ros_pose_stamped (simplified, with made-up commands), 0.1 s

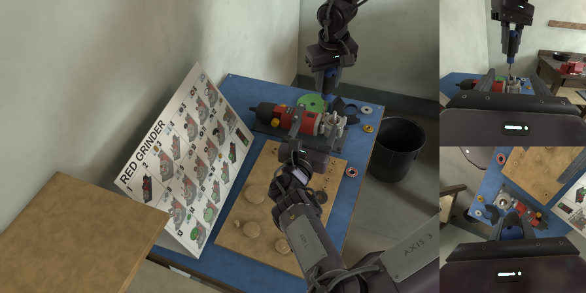R 422 -176 223, 3 -4 -100, 77 64 -1, 33. L 413 -54 192, 0 -100 1, -100 0 0, 75. Base. Camera 269 607 898, 36 -55 -75, -90 -43 -12
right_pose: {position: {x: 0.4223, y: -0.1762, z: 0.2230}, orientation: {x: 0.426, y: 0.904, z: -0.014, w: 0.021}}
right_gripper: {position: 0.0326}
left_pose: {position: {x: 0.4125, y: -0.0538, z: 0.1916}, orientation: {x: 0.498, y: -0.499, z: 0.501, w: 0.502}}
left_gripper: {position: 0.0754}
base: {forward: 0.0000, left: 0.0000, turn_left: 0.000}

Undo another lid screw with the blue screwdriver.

right_pose: {position: {x: 0.4219, y: -0.1766, z: 0.2253}, orientation: {x: 0.622, y: 0.783, z: -0.018, w: 0.017}}
right_gripper: {position: 0.0004}
left_pose: {position: {x: 0.4124, y: -0.0536, z: 0.1918}, orientation: {x: 0.498, y: -0.499, z: 0.501, w: 0.502}}
base: {forward: 0.0000, left: -0.0001, turn_left: 0.000}
